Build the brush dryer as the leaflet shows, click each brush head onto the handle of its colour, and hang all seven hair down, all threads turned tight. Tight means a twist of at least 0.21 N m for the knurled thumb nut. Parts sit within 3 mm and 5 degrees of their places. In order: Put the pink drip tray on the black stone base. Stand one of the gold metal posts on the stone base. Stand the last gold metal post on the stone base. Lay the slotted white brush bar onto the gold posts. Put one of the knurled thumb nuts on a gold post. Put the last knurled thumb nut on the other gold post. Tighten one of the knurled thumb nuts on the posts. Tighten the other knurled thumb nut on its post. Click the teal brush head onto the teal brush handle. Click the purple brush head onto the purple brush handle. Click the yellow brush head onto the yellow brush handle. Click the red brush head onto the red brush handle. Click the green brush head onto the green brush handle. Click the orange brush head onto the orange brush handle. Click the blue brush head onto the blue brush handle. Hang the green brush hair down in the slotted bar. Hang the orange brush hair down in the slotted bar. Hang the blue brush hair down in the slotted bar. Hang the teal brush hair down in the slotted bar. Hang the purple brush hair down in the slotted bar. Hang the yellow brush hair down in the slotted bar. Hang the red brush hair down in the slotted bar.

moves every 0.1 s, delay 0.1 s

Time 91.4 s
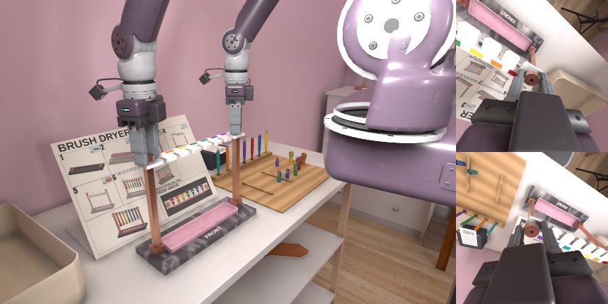C520 R504553452499600501492501400039e550445436 L457554397499600500470500405038e497445372

hold
R501499500499487500500 L500499500500487500500
R501499500500464500500 L500499500500464500500
R501499500500448500500 L501499499500447500500
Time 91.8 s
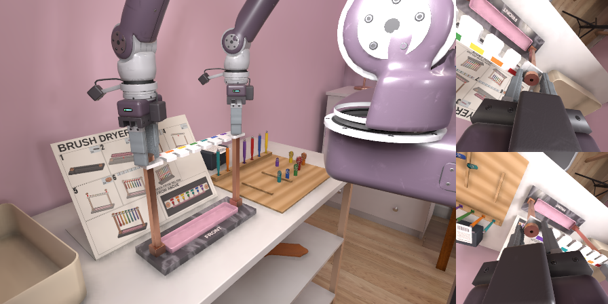C520 R504553452499600500507500400039e550445436 L457554397499600500485500401038e497445372

R501499499500442500500 L502499499500442500500
R502499499500441501500 L502499500500442500500
R502499499500440501500 L501499500500441500500
R501499500500442500500 L501499500500442500500
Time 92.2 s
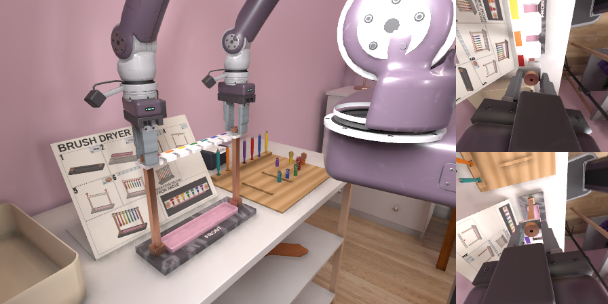C520 R504553452499600500581501442039e550445436 L457554397500600500566500425038e497445372

R501499500500442500500 L501499500500442500500
R501500500500442500500 L501499500500442500500
R501500500500441500500 L501499499500441500500
R501499500500442500500 L501499499500441500500
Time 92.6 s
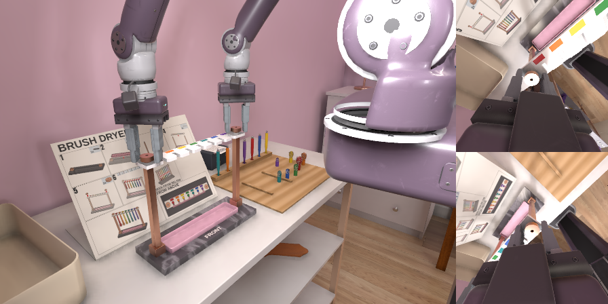C520 R504553452499600500597501525039e550445436 L457554397499600500600501503038e497445372

R501499499500442501500 L501499499500441500500
R501499499500441501500 L502499500500441500500
R502499500501441500500 L502499500500441500500
R502499500501441500500 L501499500500442500500
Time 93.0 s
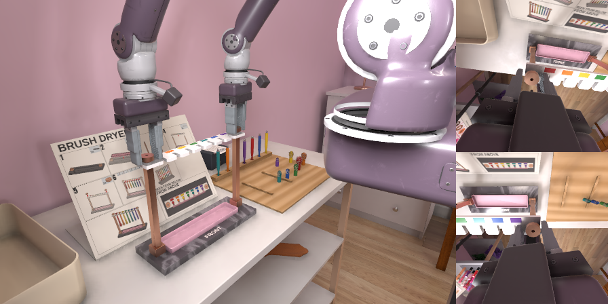C520 R504553452499600500541501591039e550445436 L457553397499600500560500580038e497445372

R501499500500442500500 L501499499500442500500
R501499500500441500500 L501499499500441500500
R501500500500442501500 L501499500500442500500
R501500499500442501500 L501500500500442500500
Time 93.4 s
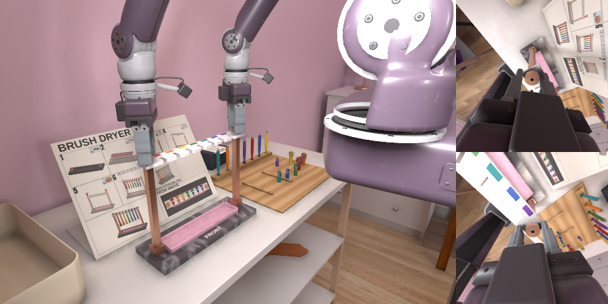C520 R504553452499600500446500584039e550445436 L457553397500600500467500594038e497445372

R501499499501441500500 L502499500500441500500
R501499500501442500500 L501499499500442500500
R501499500500441500500 L501499499500441501500
R501499500500441501500e502502501 L501499500500441501500
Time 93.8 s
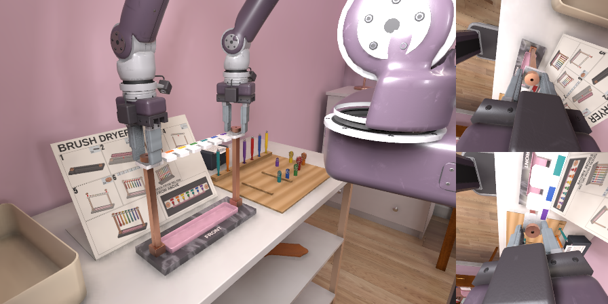C520 R504553452499600500403499523039e549445436 L457554397500600500410500545038e497445372

R501499500500441501500e502503500 L501499500500441501500e499499501
R502499499500442500500 L502499500500442500500
R501499499501442501500 L501499500500442500500
R501500500500455501500 L501500499500455500500
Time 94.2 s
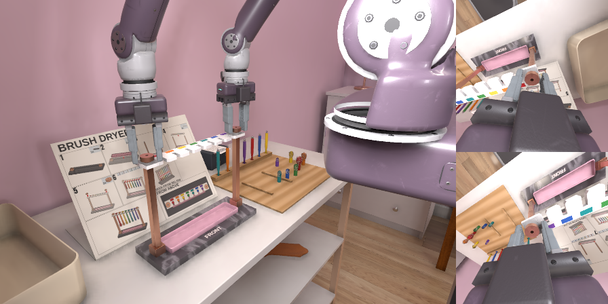C520 R504553452500600500421500439039e550446436 L457553397500600500409500459038e497445372

R501499500500477500500 L501499499500477501500
hold
hold
hold
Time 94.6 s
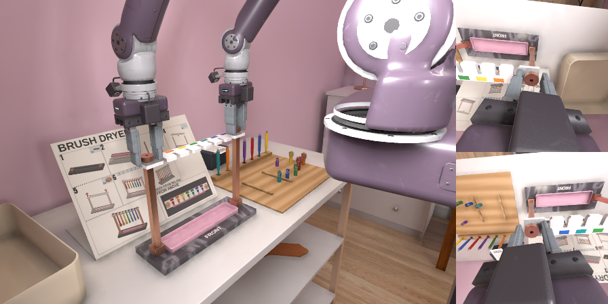C520 R504553452499600500444500417039e550446436 L457554397499600500426499432038e497445372

R501499500500501500461 L501499500500501500462
hold
hold
hold
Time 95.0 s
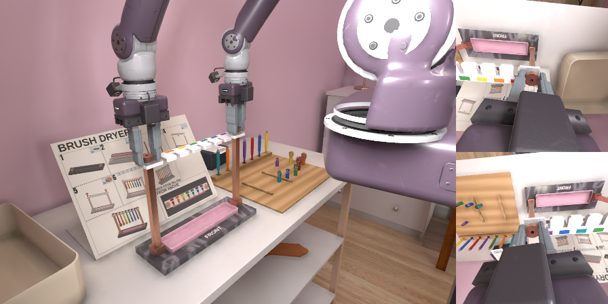C520 R504553452499600500443500418027e550446436 L457554397500600500426499433028e497445372

R501499499500513500500 L501499500500513500500
R501499499500537500500 L501499500500536500500
R501499500500553500500 L501499499500553500500
R501499500500558500500 L501499499500559500500
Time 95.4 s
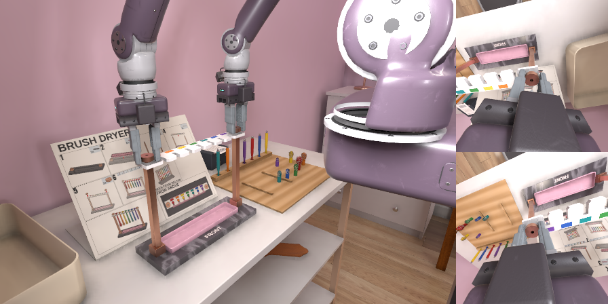C520 R504553452499600500417499444027e550446436 L457554397499600499407499464028e497445372

R502499499500558500500 L501499500500558500500
R502499499500558500500 L501499500500558500500
R501499500499558500500 L501499500500558499500
R501499500499559499500 L502499499500558499500
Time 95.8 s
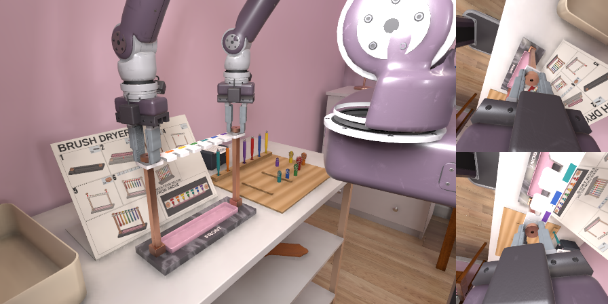C520 R504553452499600501404498527027e550445436 L457554397499600500413499549028e497445372

R501499499499559499500 L502499499500559500500
R502499499499558500500 L502499499500559500500
R502499499499559500500 L502499500500559499500
R502499499499559500500 L501499500499558499500
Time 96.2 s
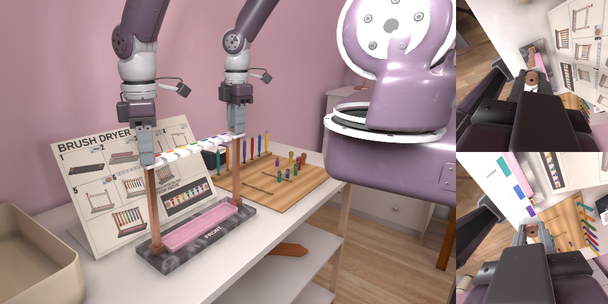C520 R504554452499600501460499592027e550445436 L457554397499600500482500598028e497445372

R501499499499559500500 L501499499499559500500
R501499499498559500500 L501499499500560500500
R501499499498558500500 L501499499500559500500
R501499499499559500500 L501499499500559500500
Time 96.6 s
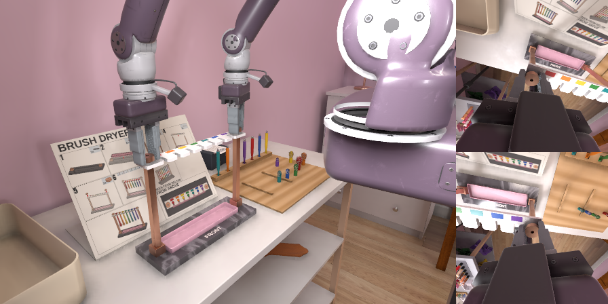C520 R504554452499600501547500589027e550445436 L457554397500600500566500575028e497445372

R501499499499558500500 L502499499500558500500
R501499499499558501500 L502499500500558500500
R501499499499560501500 L502499500500559500500
R501499499499559501500 L501499500500559500500
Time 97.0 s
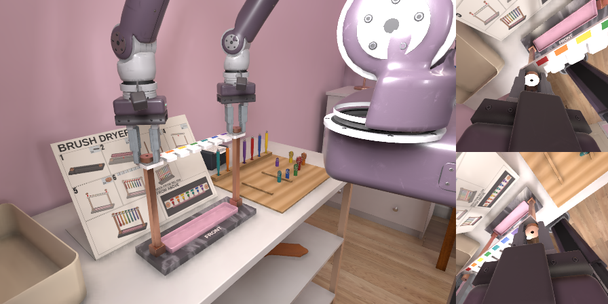C520 R504554452500600501600500509027e550445436 L457554397500600500599500486028e497445372

R501499499499559500500 L501499499500558500500
R501499499499559500500 L501499499500558500500
R501499499499559500500 L501499499500559500500
R501499499500558500500 L501499499500559500500
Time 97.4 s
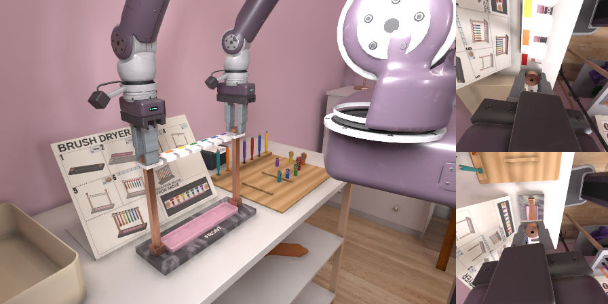C520 R504554452499600500578501437027e549445436 L457554397500600500562500421028e497445372

R501499499500559500500 L501499499500560500500
R501499499499559500500e502502501 L501499500500559500500
R501499499499546500500 L502499500500545500500
R501499499500523500500 L502499500500523500500
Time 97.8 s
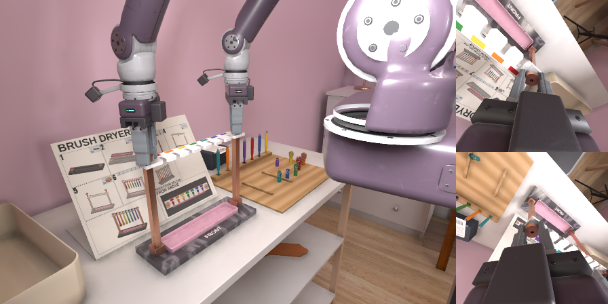C520 R504554452499600500503500400027e550446436 L457554397500600500480500402028e497446372

Re499502500 L501499499e496498502
hold
hold
hold
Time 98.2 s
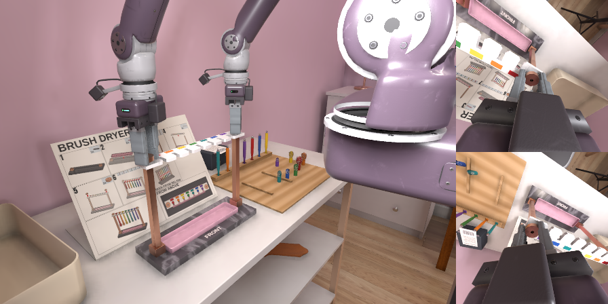C520 R504554452500600501492501400027e550446436 L457554397500600500469500405028e496445372

R502499499499500501512 L501499500500500500510
hold
R501499500500500500500
hold
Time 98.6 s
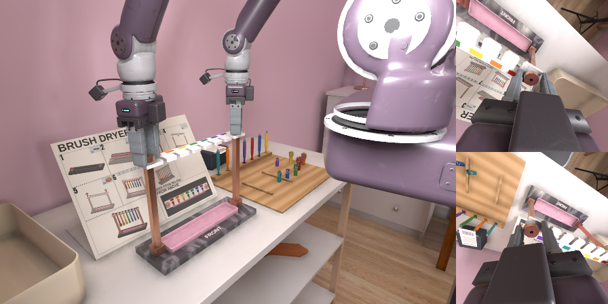C520 R504554452499600500492500400039e550446436 L457554397500600500469500405038e496445372

R501499499500487500500 L501499500500487500500
R501499499500464500500 L501499499500464500500
R501499500500448500500 L502499499500448500500
R501499500500443500500 L502499500500443500500
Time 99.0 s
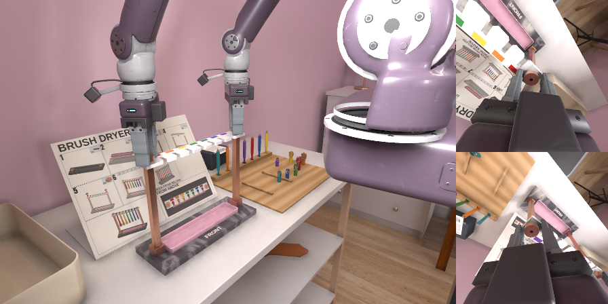C520 R504554452499600500526500404039e550446436 L457554397500600500504500400038e496445372

R501499500500442500500 L501499500499441500500
R502500499500441501500 L501499500499441500500
R501500499500443501500 L501499500500443501500
R501499500500443500500 L501499499500443501500
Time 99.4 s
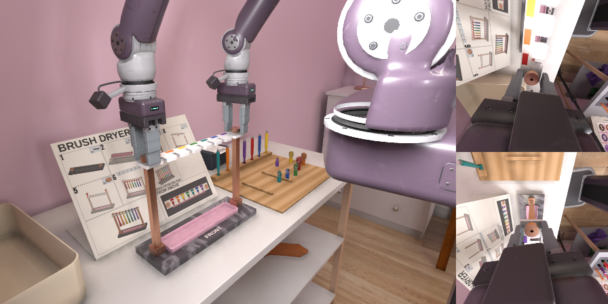C520 R504554452499600500591501459039e550446436 L457554397500600500580500439038e497445372

R502499500500442500500 L501499499500443500500
R502499500500441500500 L501499500500442500500
R501499500500443500500 L501499500500443500500
R501499500500442500500 L501499500500442500500
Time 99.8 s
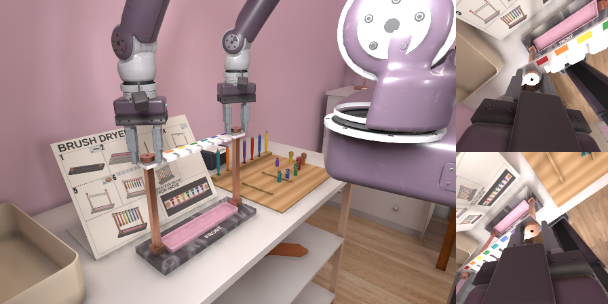C520 R504554452499600500590501543039e550446436 L457554397499600500598501521038e497445372

R501499499500442501500 L501499500500442500500
R501499499501443501500 L501499499500442500500
R501499500501443500500 L502499499500442500500
R501500500500443500500 L502499500500443500500
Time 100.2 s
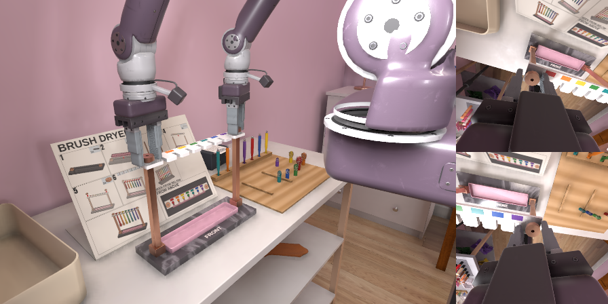C520 R504554452499600500525500597039e550446436 L457554397500600500546500589038e497445372

R501500500500442500500 L501499500500442500500
R501499500501442500500 L501499500500442501500
R501499499501442501500 L501499499500442501500
R502499499500442501500 L501499499500442500500
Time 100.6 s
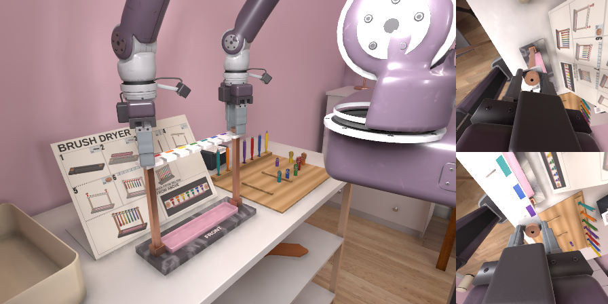C520 R504554452499600500442499581039e550446436 L457554397499600500462500592038e497445372

R502499500500442500500 L501499500500442500500
R501499500500442500500 L501499500500442500500
R500499500500443500500 L501499500500443501500
R501499500501443501500 L501499500500443501500
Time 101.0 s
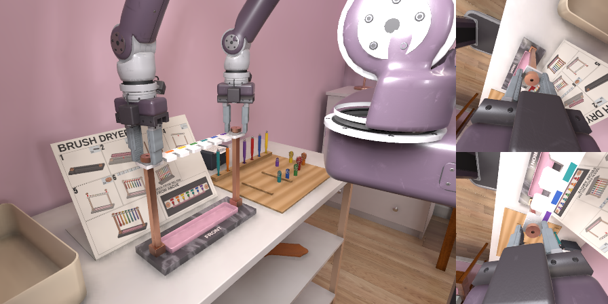C520 R504554452499600500400500508039e550446436 L457554397500600500405500530038e497446372

R501499500501455501500 L502499500500455500500
R501499499500478500500 L502499499500478500500
L501499499
R501499500
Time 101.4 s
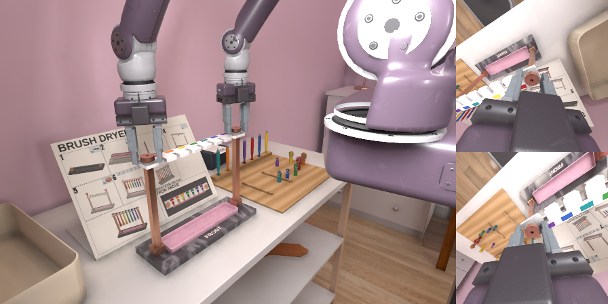C520 R504554452499600500410500457039e550446436 L457554397500600500402500478038e497446372

hold
hold
R502499499500500500493 L501499500500500500493
hold
R501499500500500501493 L501499500500500500493
